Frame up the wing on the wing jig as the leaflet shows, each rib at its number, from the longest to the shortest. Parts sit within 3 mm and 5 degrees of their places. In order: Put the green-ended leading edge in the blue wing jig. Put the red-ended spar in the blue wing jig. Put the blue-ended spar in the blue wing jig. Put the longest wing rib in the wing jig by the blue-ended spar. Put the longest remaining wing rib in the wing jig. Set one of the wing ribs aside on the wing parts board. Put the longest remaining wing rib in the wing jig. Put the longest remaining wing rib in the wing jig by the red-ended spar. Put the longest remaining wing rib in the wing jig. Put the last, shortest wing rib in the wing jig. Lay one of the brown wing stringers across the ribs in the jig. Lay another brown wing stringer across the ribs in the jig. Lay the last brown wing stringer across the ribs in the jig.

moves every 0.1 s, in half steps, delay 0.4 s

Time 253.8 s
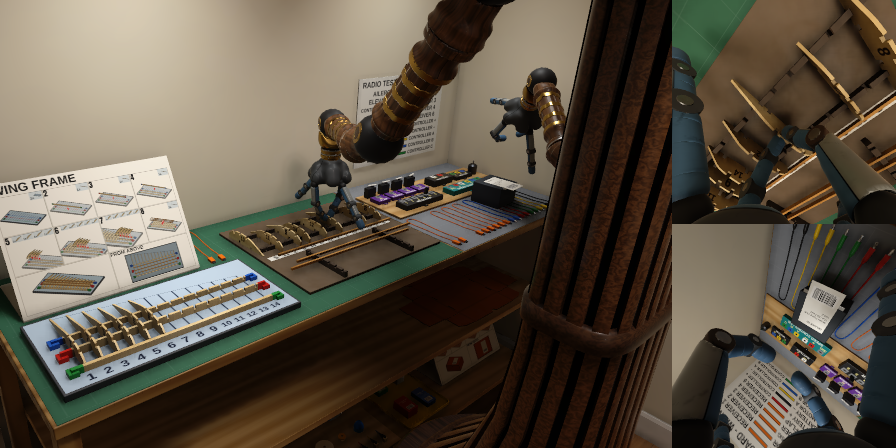C524 R649616723498576564406522472037t500471663i646500657m500528663r354500658e652602581 L500666656500600500574500567000t500508679i643500660m500490678r357500660e525579556

L552452437i492500505r508500505
L553472406i493500505r508500505
L525488382i497500502r508500505
L485498374i497500502r508500505
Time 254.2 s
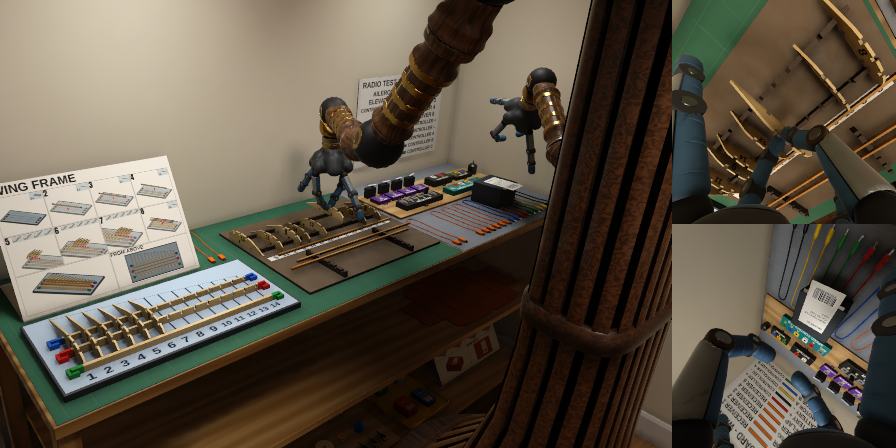C524 R649616723498576564406522472037t500471663i646500657m500528663r354500658e652602581 L502654653500600500574500567000t500507678i634500668m500491678r366500667e526582551

L445504379i501500499r509500505
L422504386
L414502390
L413500392r503500501
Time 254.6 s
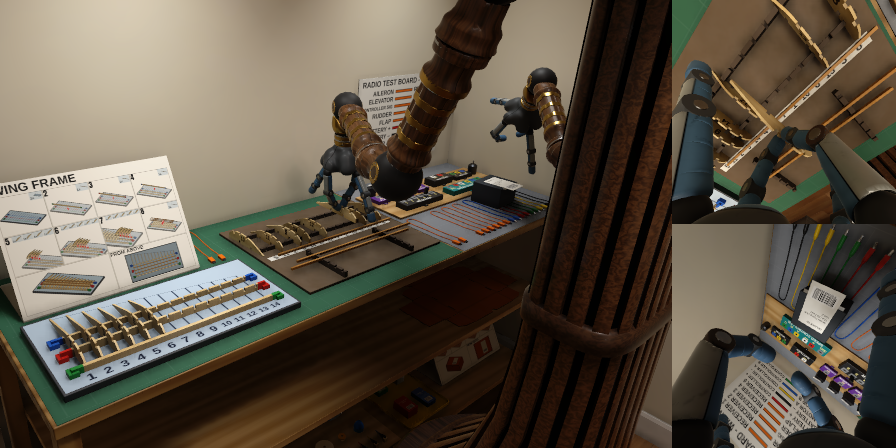C524 R649616723498576564406521472037t500471663i646500657m500528663r354500658e652602581 L507650630499600501574500567000t500507678i627500673m500491678r376500673e537594530

L412500390498498500500
L414500390
L415502392
L411500393
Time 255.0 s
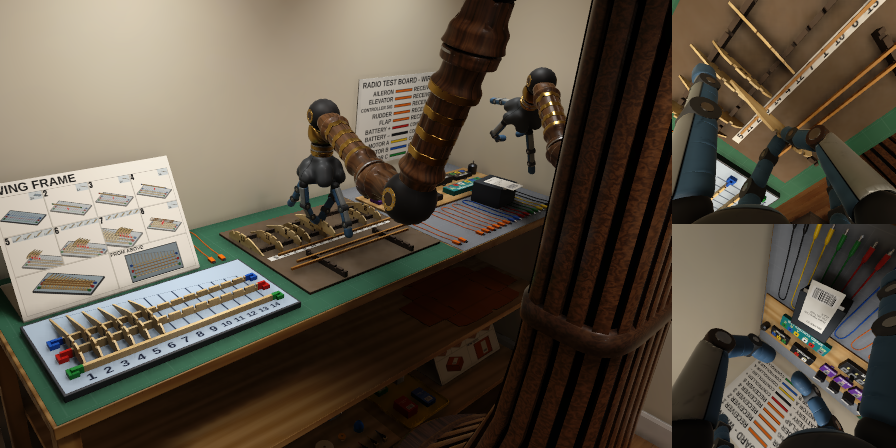C524 R649616723498576564406522472037t500471663i646500657m500528663r354500658e652602581 L489650606500600501574499567000t500507678i625500674m500491678r382500676e541599517

L411500393496498501500
L413500392
L415500392
L415500392e471496482
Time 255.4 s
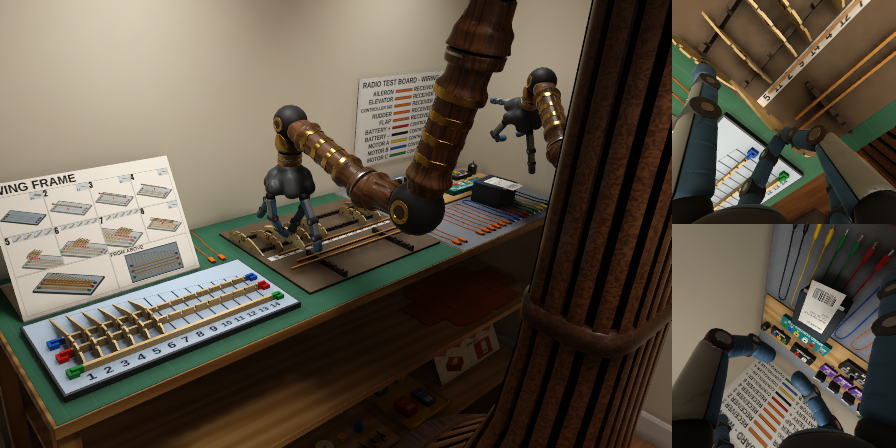C524 R649616723498576564406522472037t500471663i646500657m500528663r354500658e652602581 L470651583500600501574499567000t500507678i625500674m500491678r384500677e543600511

L413498394
L413498392
L416498396
L416500396500498502500
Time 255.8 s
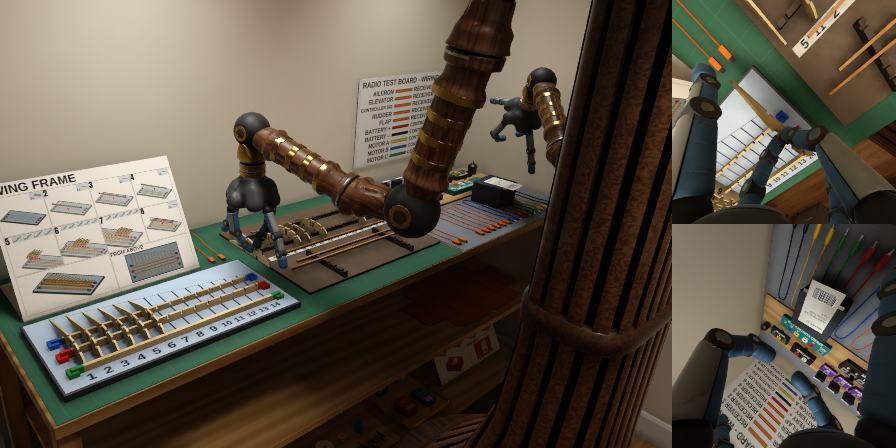C524 R649616723498576564406522472037t500471663i646500657m500528663r354500658e652602581 L451651560500600500574500568000t500507678i625500674m500491678r384500677e539599507

L416500396
L421502403
L430508413
L449520435
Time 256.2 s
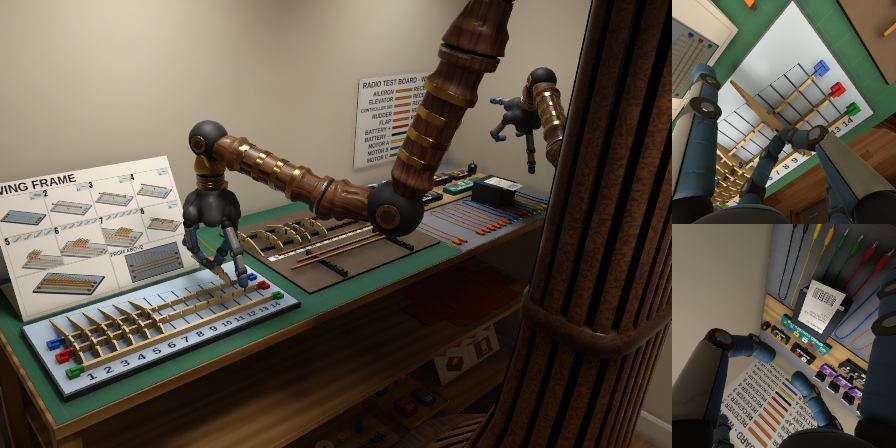C524 R649616723498576564406522472037t500471663i646500657m500528663r354500658e652602581 L432651537500600500573500568000t500507678i625500674m500491678r384500677e529597504

L471530461
L488528484
L499520496
L504510499
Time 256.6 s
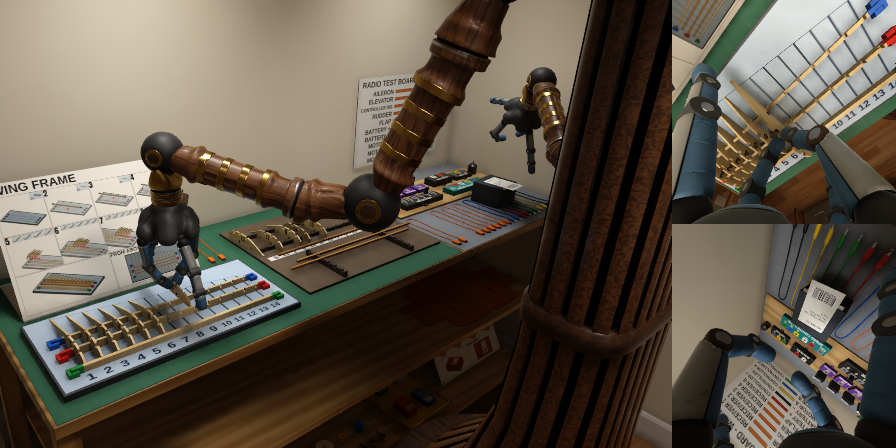C524 R649616723498576565406522472037t500471663i646500657m500528663r354500658e652602581 L416654518501600501573499568000t500507678i625500674m500491678r384500677e518594501

hold
hold
hold
hold
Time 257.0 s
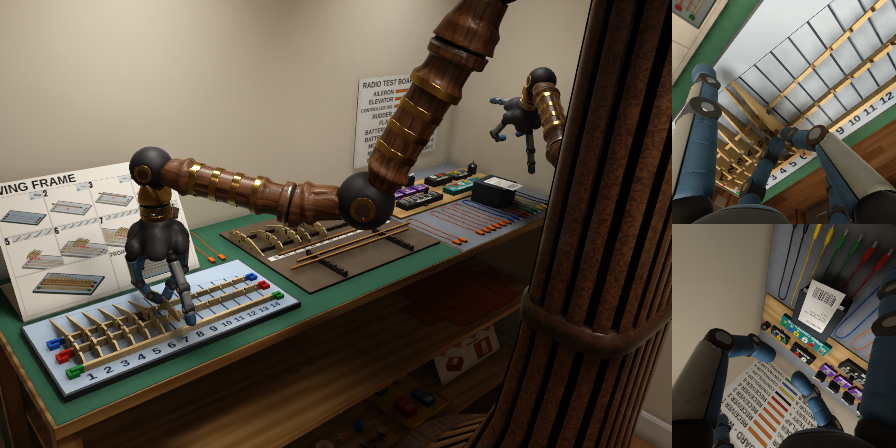C524 R649616723499576564406522472037t500471663i646500657m500528663r354500658e652602581 L415659516500600500573500568000t500507678i625500674m500491678r384500677e518593501

hold
L503498503
hold
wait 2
L502500500493504508500
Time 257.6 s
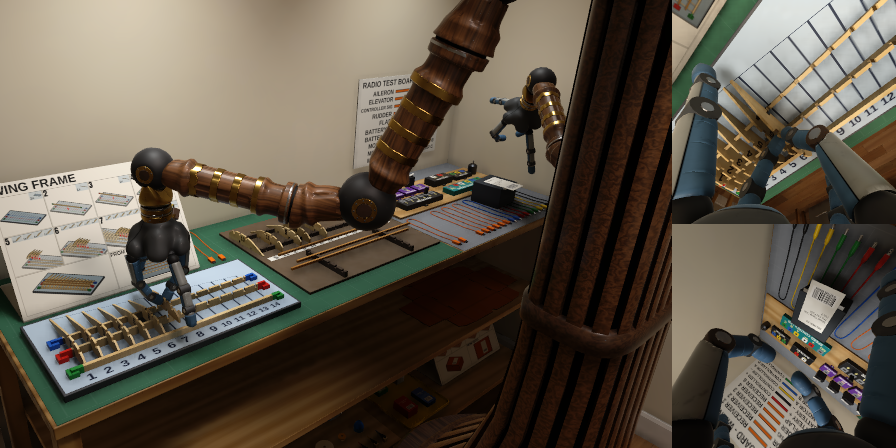C524 R649616723499576564406522472037t500471663i646500657m500528663r354500658e652602581 L415659516500600500573500568000t500507678i625500674m500491678r384500677e518593501

L502504502489506515500
L505508503490504512500
L504510501
L500512500500500502500
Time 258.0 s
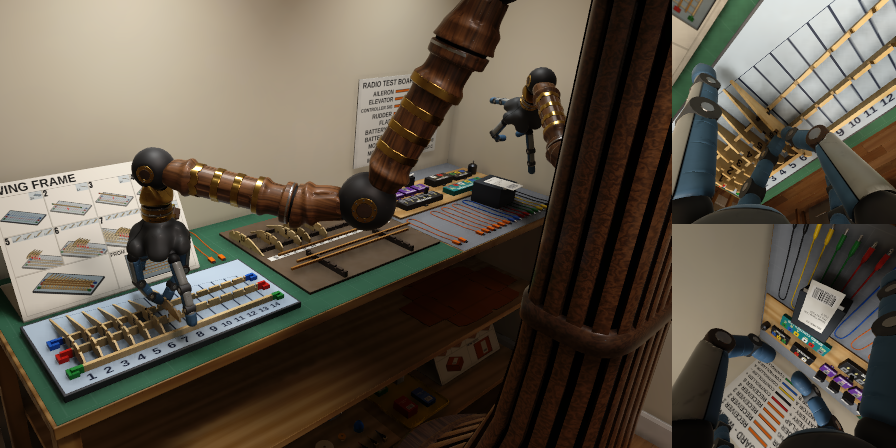C524 R649616723499576565406522472037t500471663i646500657m500528663r354500658e652602581 L415659516498600498574503568000t500507678i625500674m500491678r384500677e519594501

L500514500
L502512500t500472478i504500497m499543462r501500500
L502508500
L502504502
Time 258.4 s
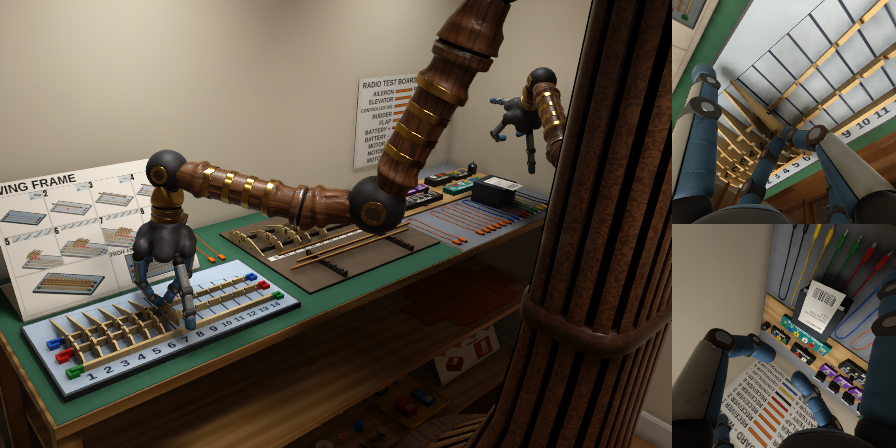C524 R649616723499576564406522472037t500471663i646500657m500528663r354500658e652602581 L415661516492600494574510566000t500507678i625500674m500491678r384500677e523595501

L502502502
L502502498
L501502494
L501504496
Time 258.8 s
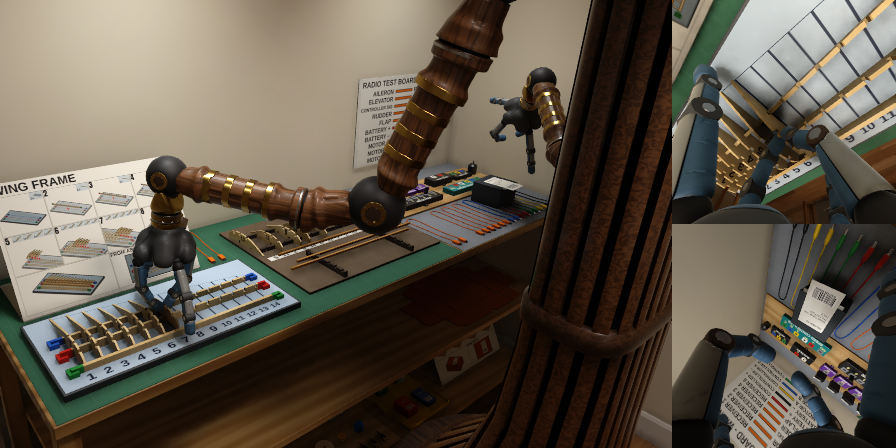C524 R649616723499576564406522472037t500471663i646500657m500528663r354500658e652602581 L415664517492600494574510566000t500507678i623500675m500491678r385500677e523595501

L502504502
L502504502
L502504500
L502500498
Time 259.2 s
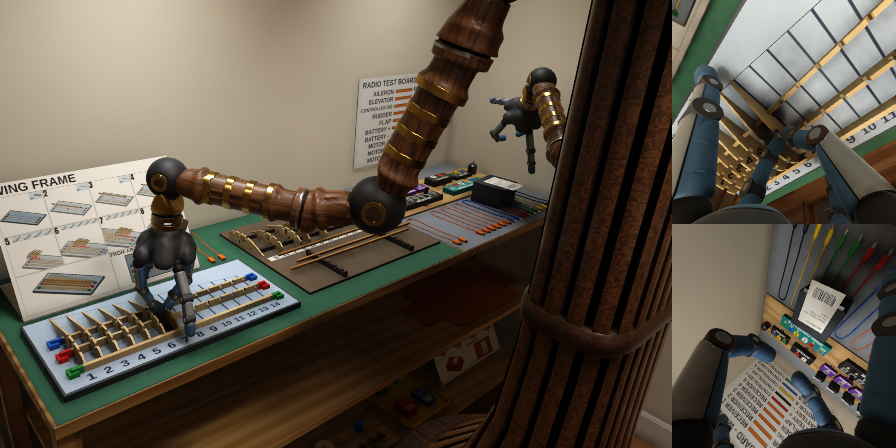C524 R649616723499576564406522472037t500471663i646500657m500528663r354500658e652602581 L415665516492600495574509566000t500507678i622500675m500491678r385500677e523595501

L502496498
hold
hold
L502498500
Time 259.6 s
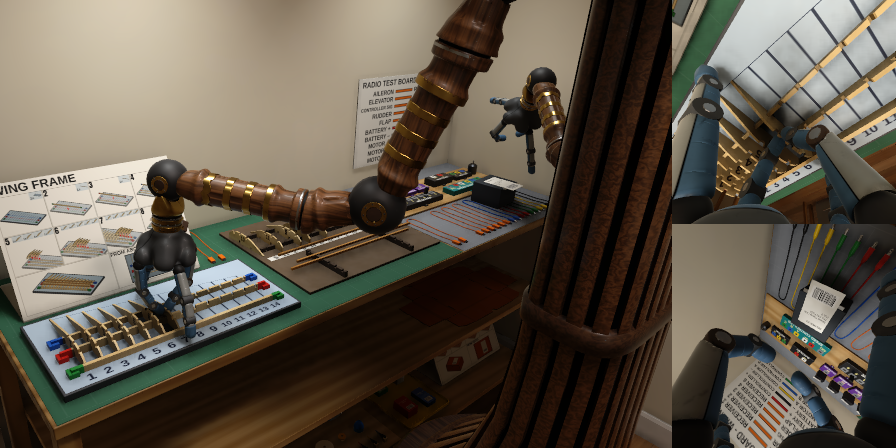C524 R649616723499576564406522472037t500471663i646500657m500528663r354500658e652602581 L415665516492600494574510566000t500507678i622500675m500491678r385500677e523595501

hold
Lt500478484i505500497m500534473
Lt500492495i502500499m500513492
Lt500501500i501500500m500499500
Lt500501500
Lt500501499m500498499
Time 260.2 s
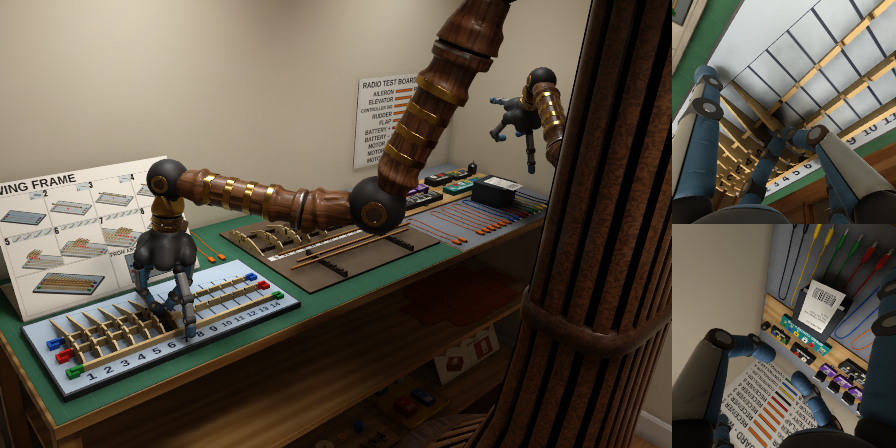C524 R649616723499576564406522472037t500471663i646500657m500528663r354500658e652602581 L415665516492600495574510566000t500508678i623500675m500491678r385500677e523595501

Lt500501499i499500501m500498499
Lt500503500i503500498m500497500r494500498
Lt500504500i504500498m500497500
Lt500503500i508500495m500499500r490500495
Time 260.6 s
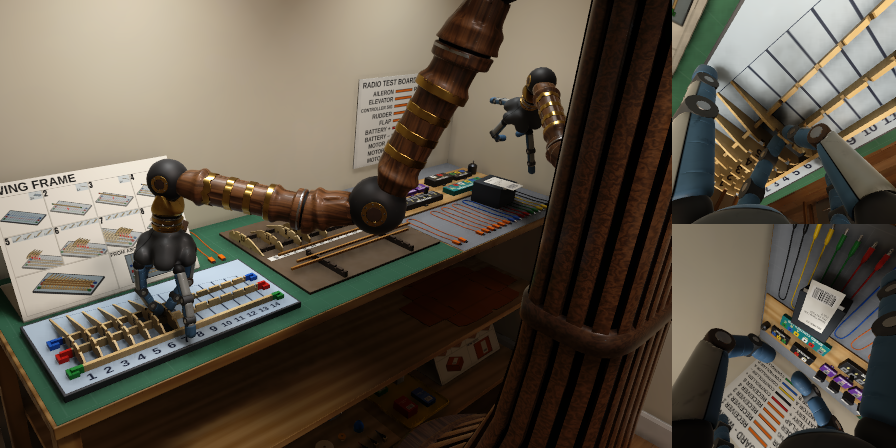C524 R649616723499576564406522472037t500471663i646500657m500528663r354500658e652602581 L415665516492600495574510566002t500510679i623500675m500489678r385500677e523595501

L502494500t500502500i511500493m500499500r484500490
L502490500i514500489m500499501r484500490
L502484500t500501501i509500493r483500488
L502480500r488500491
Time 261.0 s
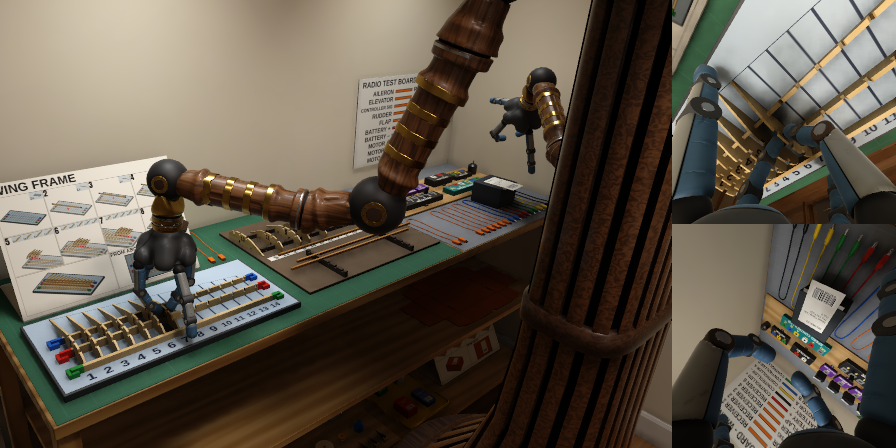C524 R649616723499576564406522472037t500471663i646500657m500528663r354500658e652602581 L415665516492600495574510566008t500514678i626500673m500486678r379500675e523595501

L502476500i513500489r492500493
L502476498r495500496
L502474498
L502472500i505500496
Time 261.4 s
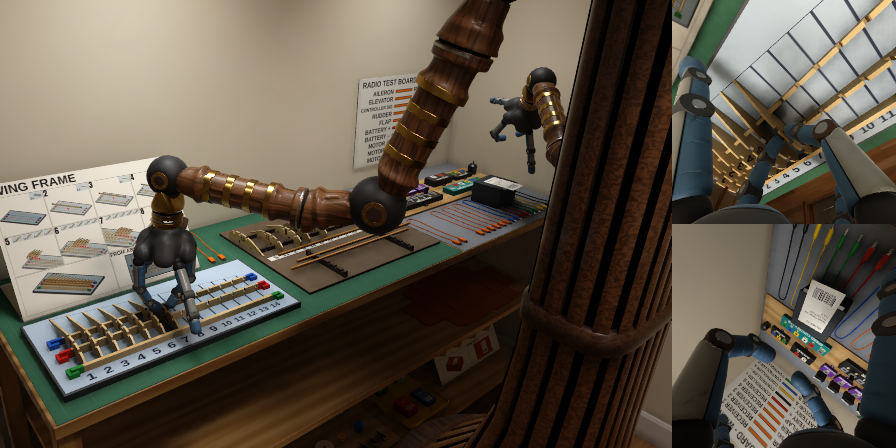C524 R649616723499576565406522472037t500471663i646500657m500528663r354500658e652602581 L415662516492600495574510566011t500515679i634500668m500485679r359500662e523595501

L500478500i505500496
L502486500i503500497
hold
Li502500498
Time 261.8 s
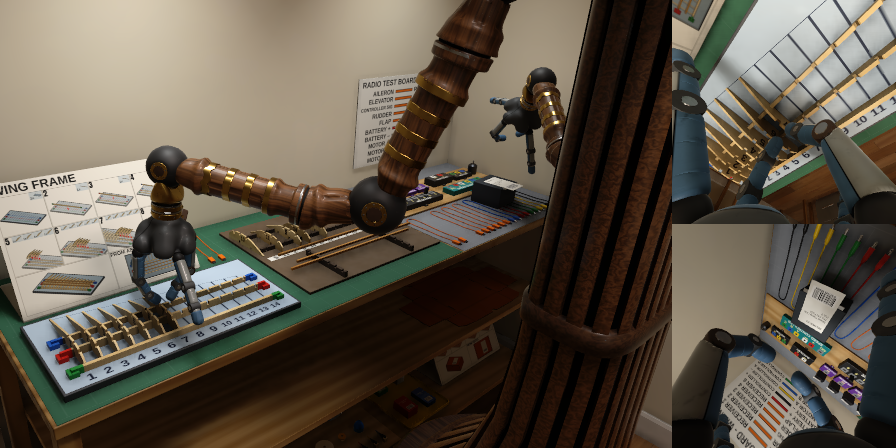C524 R649616723499576565406522472037t500471663i646500657m500528663r354500658e652602581 L415657516492600495574510566011t500515679i643500660m500485679r354500658e523595501

hold
hold
R502498500 Le494500493
Re494510510 L502496500e494508493
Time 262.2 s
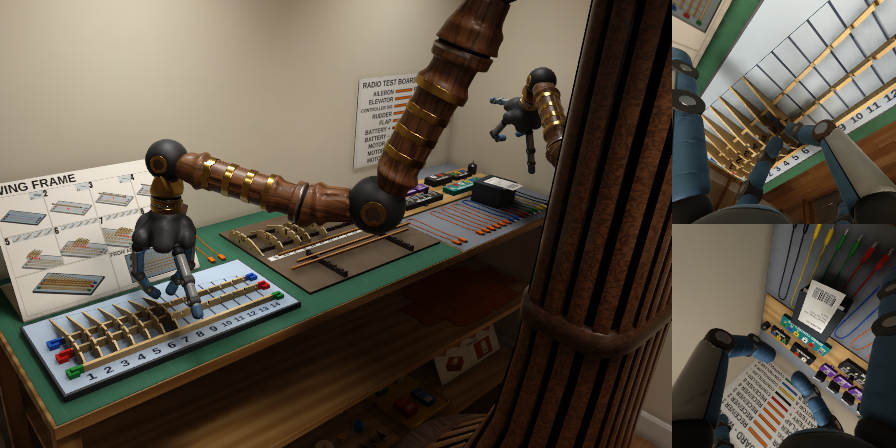C524 R649616723499576564406522472037t500471663i646500657m500528663r354500658e652602581 L415655516492600495574510566011t500515679i643500660m500485679r354500658e523595501

Re495520513 L502496498e494518499
Re498526517 Le494524501
R500496500500500500500e500528518 Le492526500
R504500499e500524516 L500498500e492522502
Re499518513 L502500500e494516501
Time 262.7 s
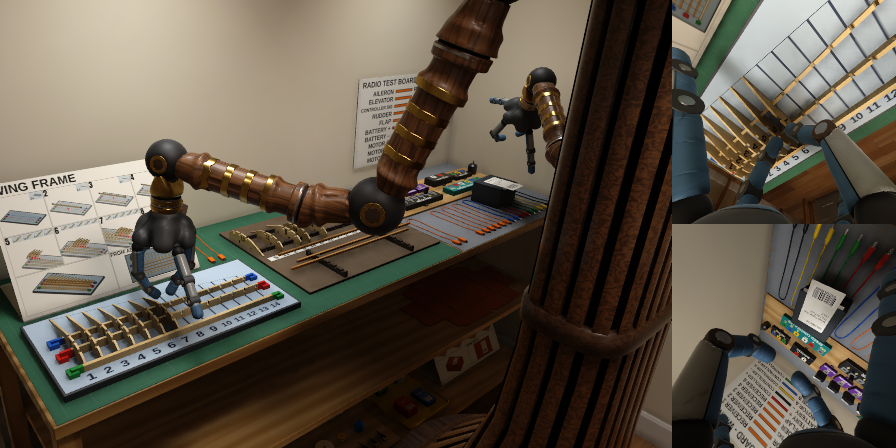C524 R649616723499577564406522472037t500471663i646500657m500528663r354500658e651604582 L415655516492600494574510566011t500515679i644500659m500485679r354500658e522597500

L502500500
hold
hold
hold
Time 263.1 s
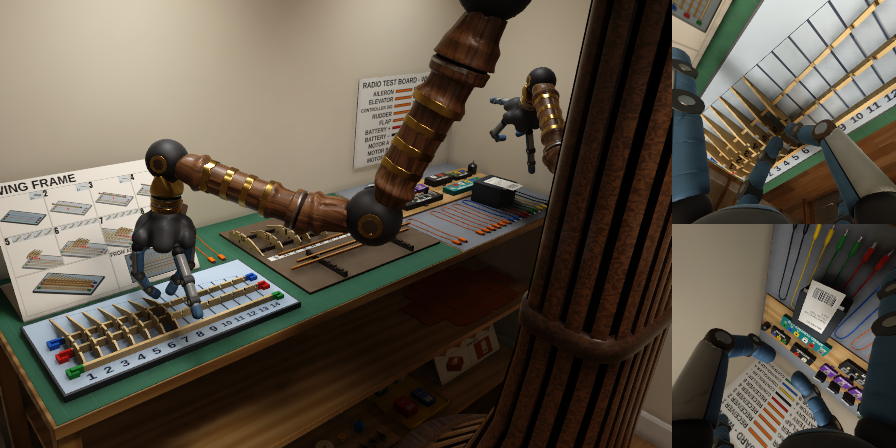C524 R649616723499577564406522472037t500471663i646500657m500528663r354500658e651610585 L415655516492600495574510566011t500515679i644500659m500485679r354500658e521602501

hold
L510498510
L520498524
L532498542
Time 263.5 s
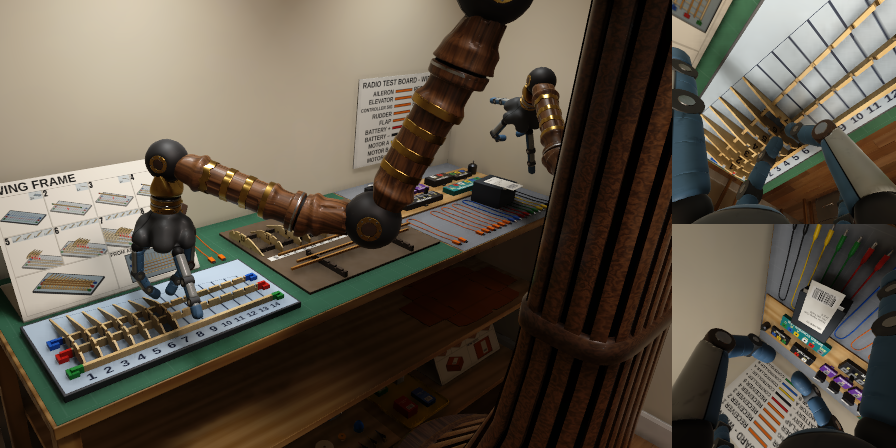C524 R649616723499577564406522472037t500471663i646500657m500528663r354500658e651610585 L415655516492600495574510566011t500515679i644500659m500485679r354500658e521603500

L544496558
L556498578
L566498594
L574498603
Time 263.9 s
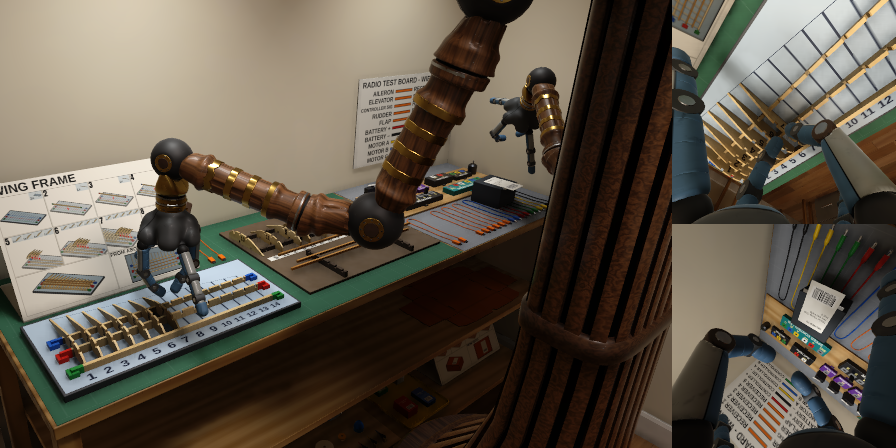C524 R649616723499577564406522472037t500471663i646500657m500528663r354500658e651610585 L419655522492600495574510566011t500515679i644500659m500485679r354500658e524603502

L577498606
L579498608502500498500
L577498608
L577498608503500497500
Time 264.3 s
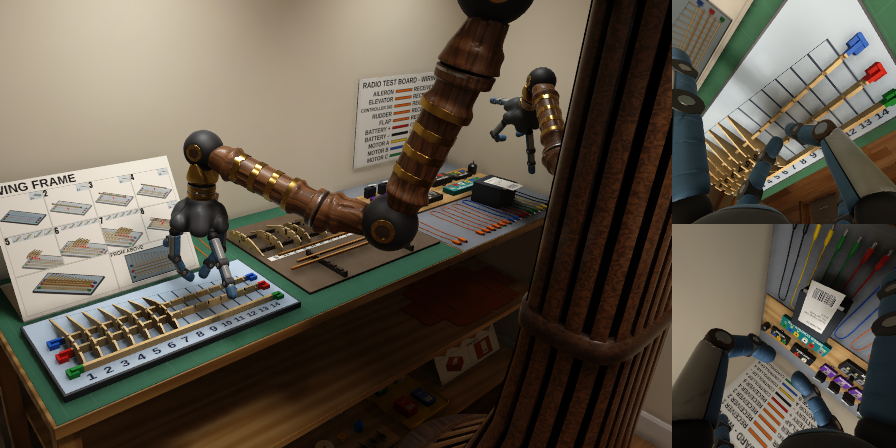C524 R649616723499577564406522472037t500471663i646500657m500528663r354500658e651610585 L432655542492599494574510566011t500515679i644500659m500485679r354500658e532606505

L577498608503500495500
L577498608
L577498608503502497500
L577498608
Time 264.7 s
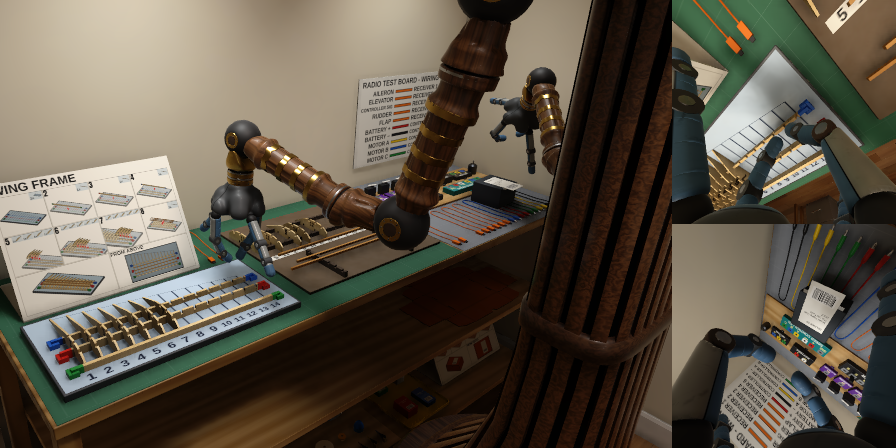C524 R649616723499577564406522472037t500471663i646500657m500528663r354500658e651610585 L449655566493600495574509566011t500515679i644500659m500485679r354500658e537607509

L577498608503500497500e481490533
L577498608503500495500
L575498606
L575496608505500497500
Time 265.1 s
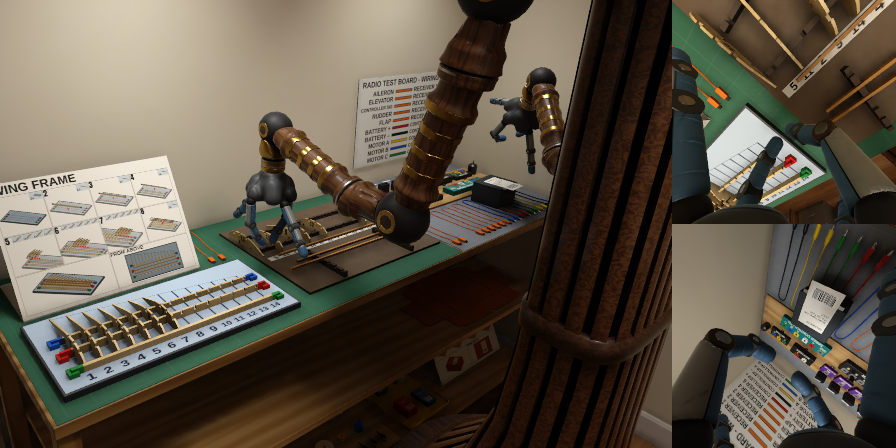C524 R649616723499577564406522472037t500471663i646500657m500528663r354500658e651610585 L466654590494600496575507566011t500515679i644500659m500485679r354500658e537606516

L575496606505500497500
L575496606
L575496608503500497500
L575496608505500497500
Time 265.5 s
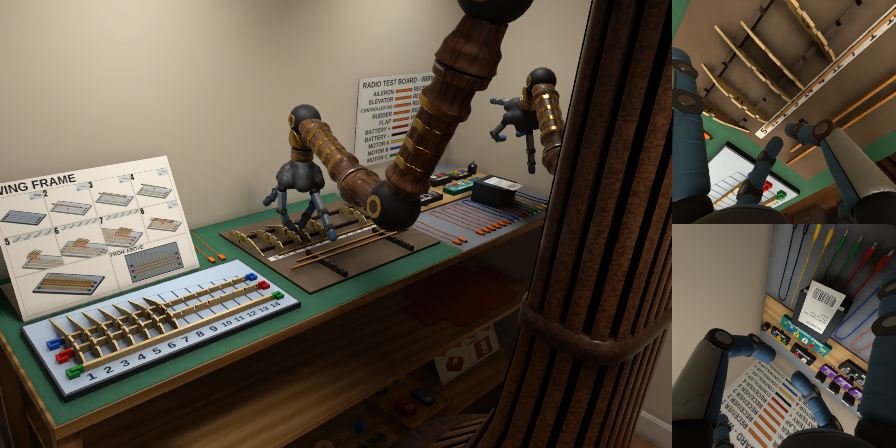C524 R649616723499577564406522472037t500471663i646500657m500528663r354500658e651610585 L483654615496600497574505567011t500515679i644500659m500485679r354500658e532603525

L575496608505500497500e489460578
L575496608
L573496609503500497500
L575496606
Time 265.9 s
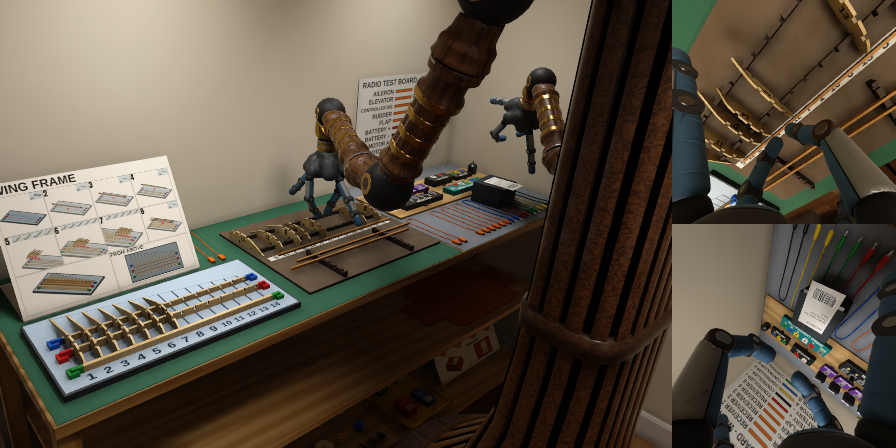C524 R649616723499577564406522472037t500471663i646500657m500528663r354500658e651610585 L501654639498600498574503567011t500515679i644500659m500485679r354500658e530596541

L572496605
L566498594506502499500
L556504580
L536516553504500499500
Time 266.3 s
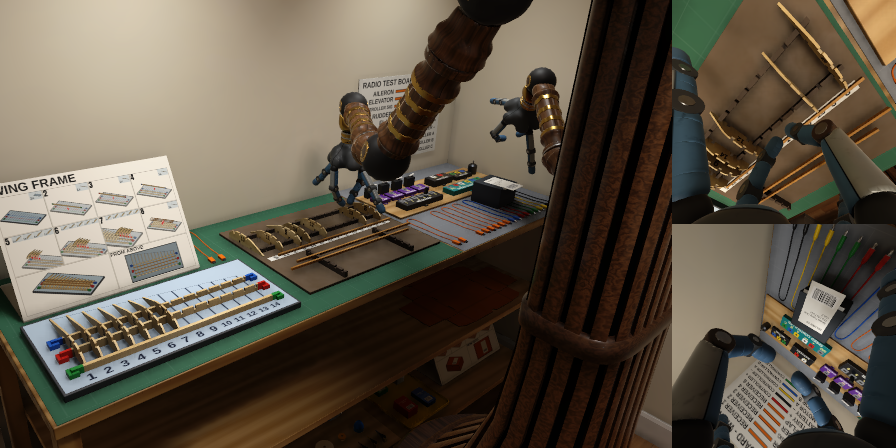C524 R649616723499577564406522472037t500471663i646500657m500528663r354500658e651610585 L517654663499600498574502567011t500515679i644500659m500485679r354500658e531585561

L517524529
L504524509
L500514500
L497504497
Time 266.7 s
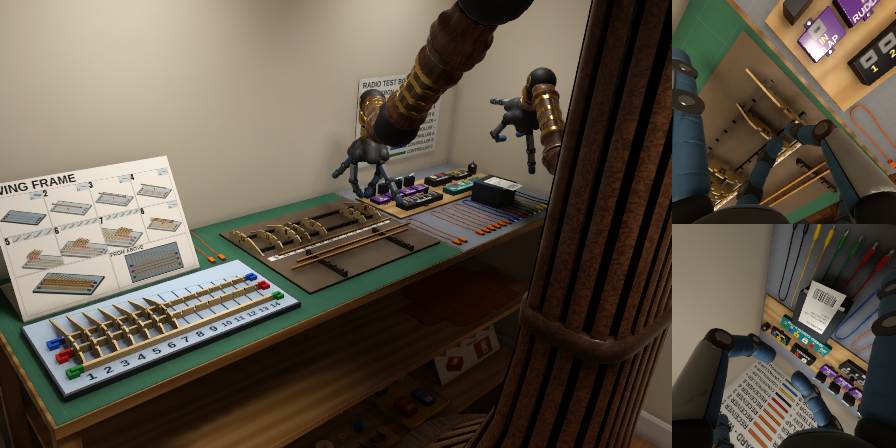C524 R649616723499577564406522472037t500471663i646500657m500528663r354500658e651610585 L530656681499600498575502567011t500515679i644500659m500485679r354500658e538571578

hold
hold
hold
hold
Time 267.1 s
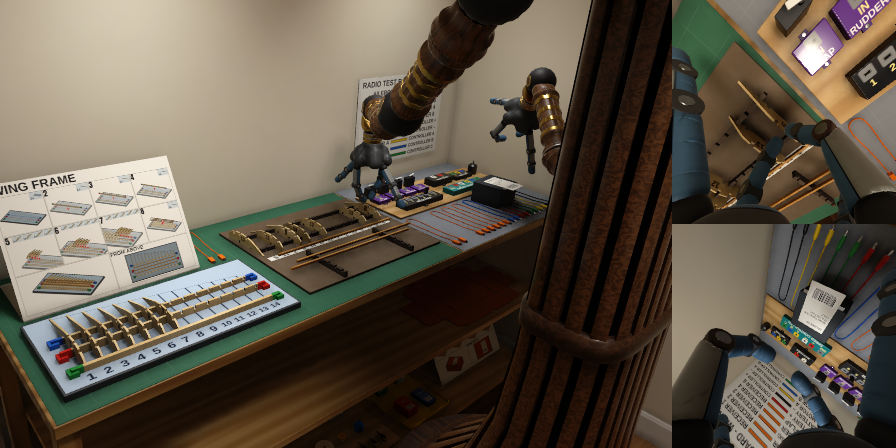C524 R649616723499577564406522472037t500471663i646500657m500528663r354500658e651610585 L531660683500600499575501567011t500515679i644500659m500485679r354500658e539569581

L499498496
L499498494
hold
L499498494
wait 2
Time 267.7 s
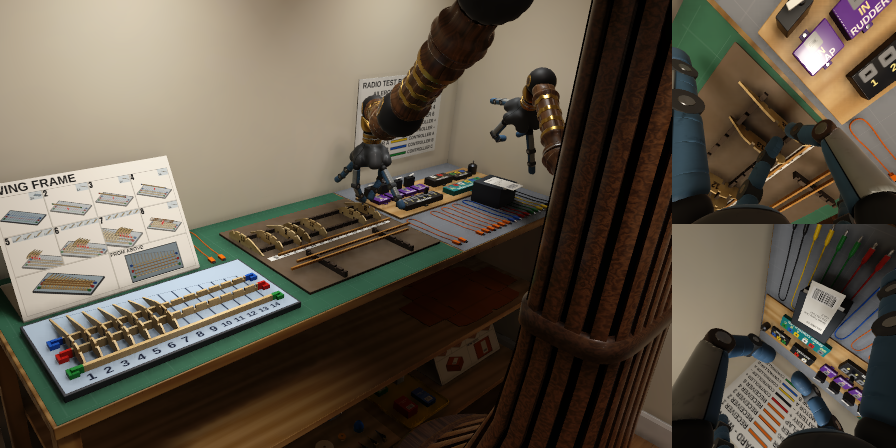C524 R649616723499577564406522472037t500471663i646500657m500528663r354500658e651610585 L531660683500600500575501567011t500515679i644500659m500485679r354500658e539570580

L499508496
L497518497
L497520497
L499516496
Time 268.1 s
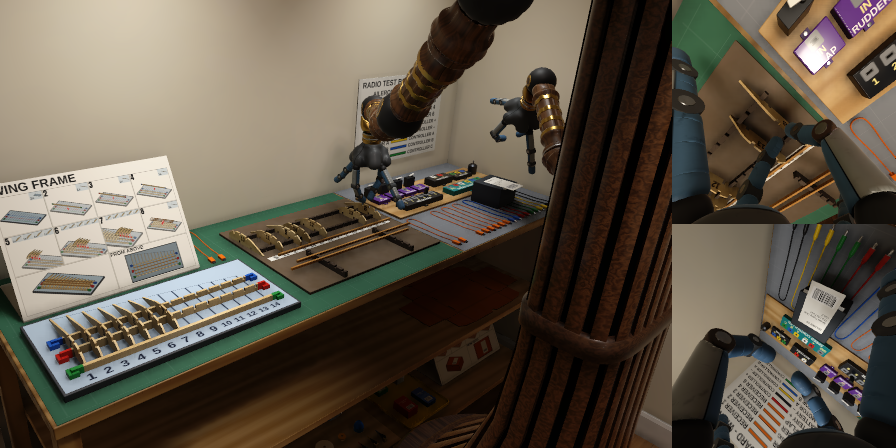C524 R649616723499577564406522472037t500471663i646500657m500528663r354500658e651610585 L530660682500600500575501567011t500515679i644500659m500485679r354500658e538570580

L499512496
L500506498
L502502498
hold
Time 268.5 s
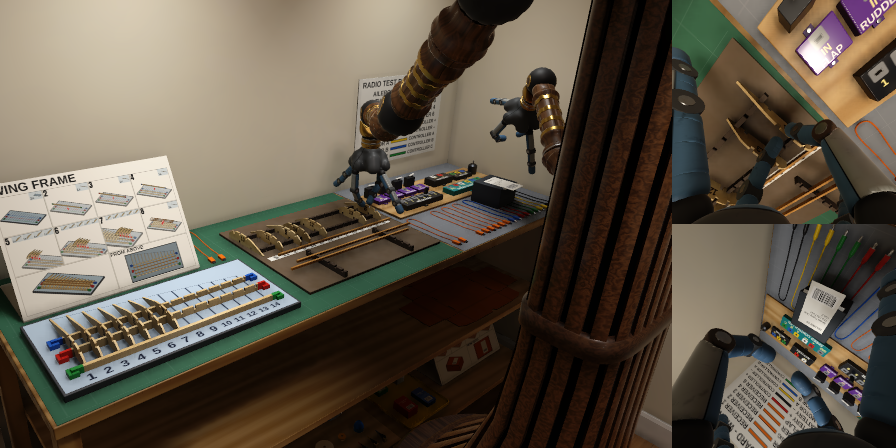C524 R649616723499577564406522472037t500471663i646500657m500528663r354500658e651610585 L530665682500600499574501567011t500515679i644500659m500485679r354500658e539569581

hold
hold
Lt500495500i502500498m500505500
hold
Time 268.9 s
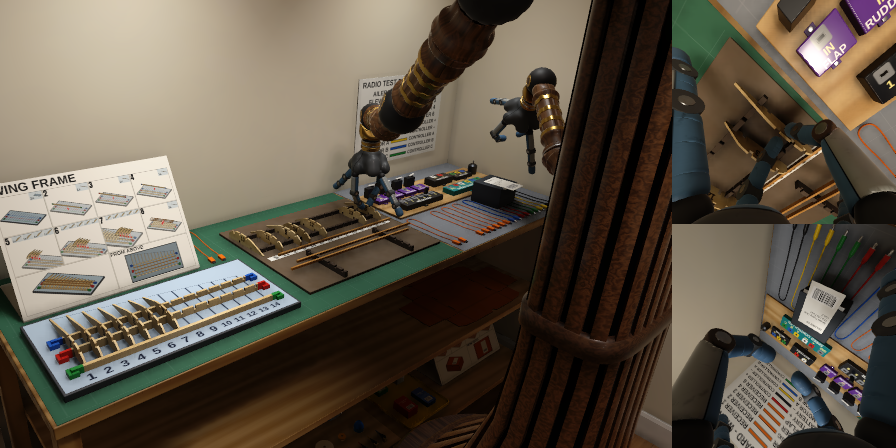C524 R649616723499577564406522472037t500471663i646500657m500528663r354500658e651610585 L530666682500600500574501567011t500515679i644500659m500485679r354500658e540568582

Lt500494500m500505500
Lt500494500m500505500
Lt500499499m500501499
Lt500488492i500500499m500519488r503500503
L499492496t500477483i497500502m500534473r507500506
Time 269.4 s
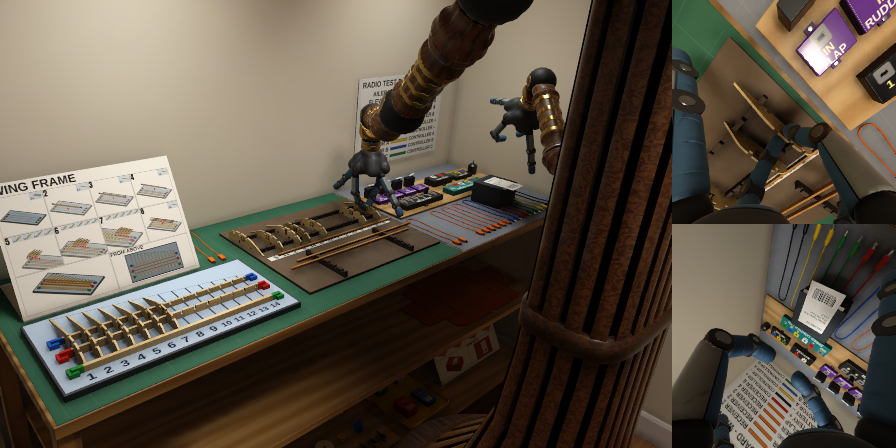C524 R649616723499577564406522472037t500471663i646500657m500528663r354500658e651610585 L530666682500600500575501567002t500511679i644500660m500489679r354500658e540568582

L499478496t500469476i494500505m500543462r507500506
L499460494t500471477i494500505r508500506
L495442489t500471477i495500504r508500506
L481438471i496500503r508500506e470526468
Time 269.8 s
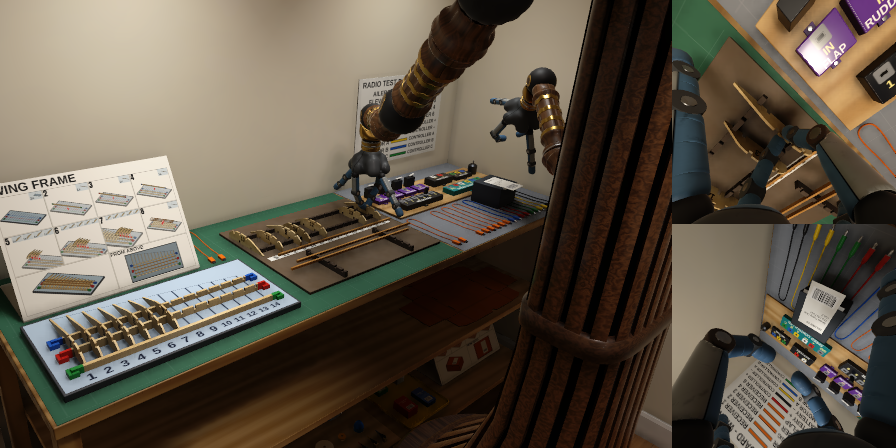C524 R649616723499577564406522472037t500471663i646500657m500528663r354500658e651610585 L530666682500600500575501567000t500508678i640500663m500491678r357500660e540568582

L463448443i496500503r508500505
L445466416r508500505
L432484398t500472478i498500501r507500504
L427498391r508500504
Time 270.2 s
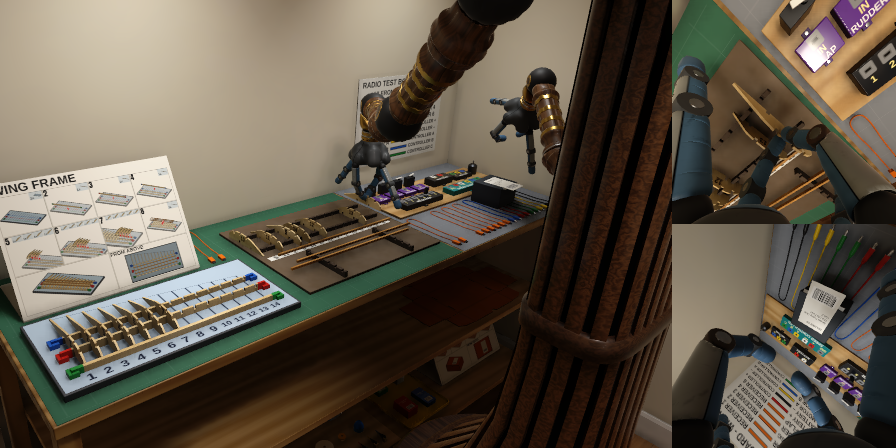C524 R649616723499577564406522472037t500471663i646500657m500528663r354500658e651610585 L528655680499600500575500567000t500507678i633500669m500491678r366500667e536574576

L426502389
L424500390i497500502r506500503
R500498498 L426502389i495500503r506500503
L426502389e496530427
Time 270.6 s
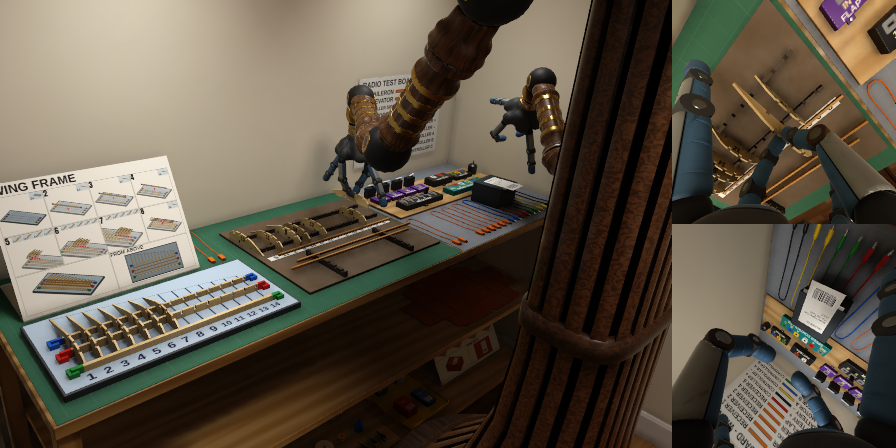C524 R649616723499577564406522472037t500471663i646500657m500528663r354500658e651610585 L515650660500600501575500567000t500507678i629500671m500491678r375500673e530588556

L426502389e497526431
L424500390498498500500
L424502390i498500501r501500500
L424502390
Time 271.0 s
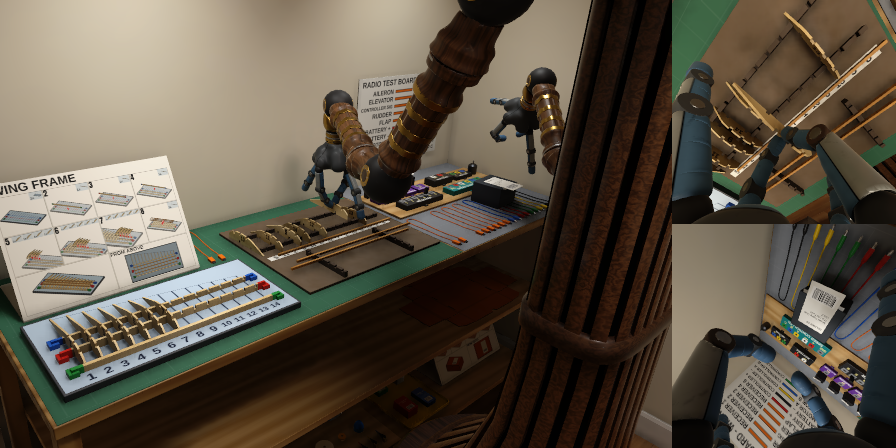C524 R649616723499577564406522472037t500471663i646500657m500528663r354500658e651610585 L499650636500600501575499567000t500507678i625500673m500491678r383500676e530598537

L426502389
L426500389
L426500387496498501500i498500501
L424500388
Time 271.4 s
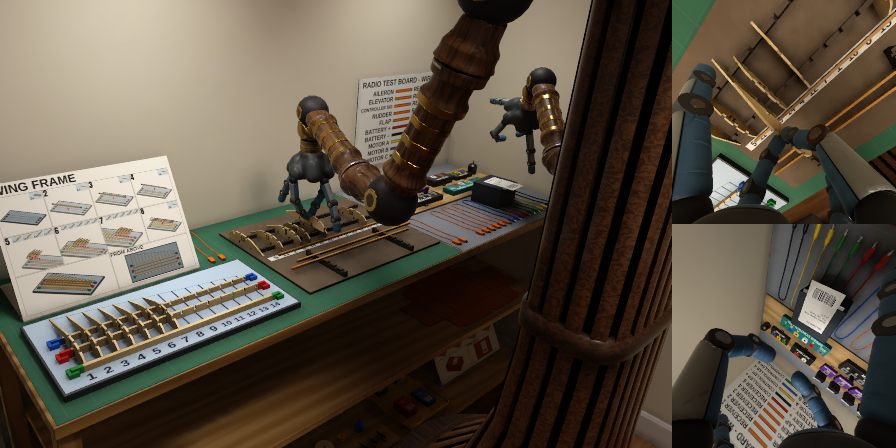C524 R649616723499577564406522472037t500471663i646500657m500528663r354500658e651610585 L483650613500600501574499567000t500507678i623500674m500491678r385500677e533603523

L424502390
L427500391
L426500389
L426500389
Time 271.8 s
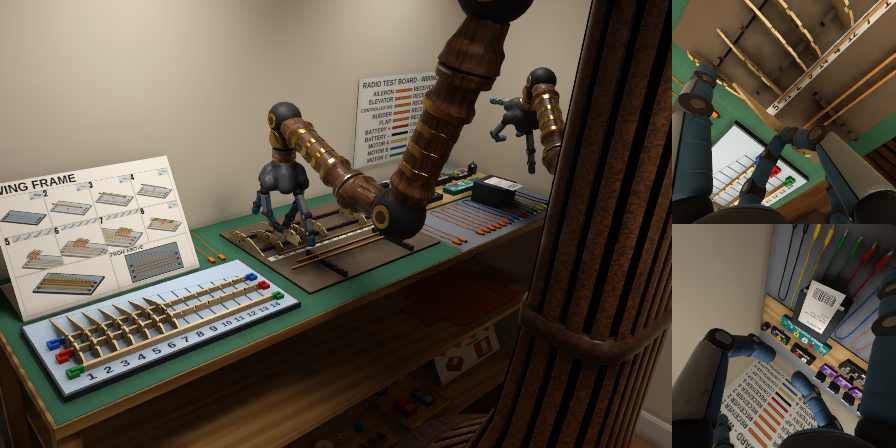C524 R649616723499577564406522472037t500471663i646500657m500528663r354500658e651610585 L467650589500600500574500568000t500507678i622500675m500491678r384500677e535606515

L427500391498498500500
L427500391
L429498391e469494478
L429498393
